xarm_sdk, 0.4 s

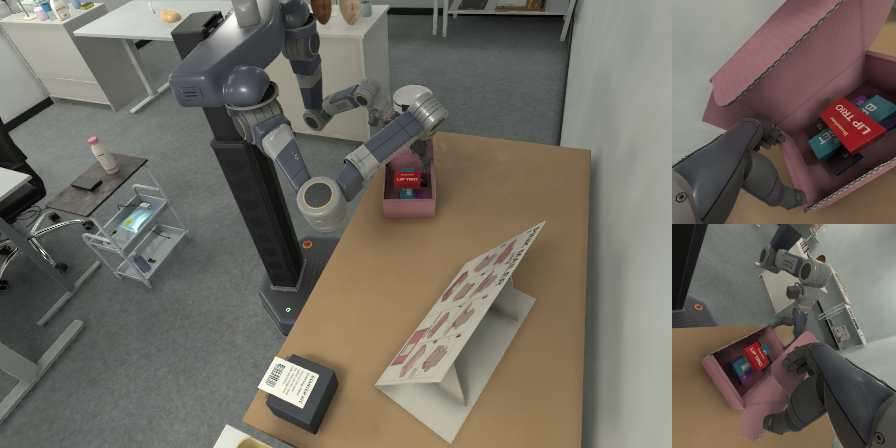R 462 -107 1010, 21 7 -98, -37 93 -2, 76, tips 15 0 124, 21 92 125, 5 90 125, -13 93 121, -27 94 107. L 401 117 869, -1 0 -100, -100 -1 1, 80, tips 16 0 125, 21 -93 125, 2 -98 125, -12 -96 121, -28 -96 107. Base. Camera 478 -989 1694, -22 66 -72, 98 18 -13
right.set_servo_cartesian([461.8, -107.4, 1010.0, -179.0, 12.5, -158.0])
right.set_gripper_position(670)
right.move_thumb(14.6, 0.4, 124.4)
right.move_index(20.9, 92.4, 125.2)
right.move_middle(4.6, 89.7, 125.2)
right.move_ring(-12.6, 93.4, 121.5)
right.move_little(-27.5, 94.2, 107.3)
left.set_servo_cartesian([401.0, 117.2, 868.7, 179.5, -0.1, -89.2])
left.set_gripper_position(709)
left.move_thumb(16.4, -0.4, 124.8)
left.move_index(20.5, -93.0, 125.4)
left.move_middle(2.4, -98.0, 124.6)
left.move_ring(-12.1, -96.0, 121.4)
left.move_little(-27.7, -95.8, 106.7)
base.move(0.0, 0.0, 0.0)

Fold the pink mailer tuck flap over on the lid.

right.set_servo_cartesian([468.3, -108.1, 1008.1, -179.1, 12.5, -153.3])
right.set_gripper_position(799)
right.move_thumb(14.6, -6.6, 124.4)
right.move_index(20.9, 99.8, 125.2)
right.move_middle(4.6, 99.8, 126.0)
right.move_ring(-12.6, 100.4, 121.5)
right.move_little(-27.5, 100.2, 104.3)
left.set_servo_cartesian([398.3, 122.8, 881.0, 180.1, 0.0, -93.5])
left.set_gripper_position(733)
left.move_thumb(15.3, 2.3, 124.4)
left.move_index(20.6, -97.0, 125.4)
left.move_middle(4.3, -97.0, 125.1)
left.move_ring(-12.1, -98.0, 121.4)
left.move_little(-28.1, -97.4, 105.8)
base.move(-0.1, 0.1, 0.0)
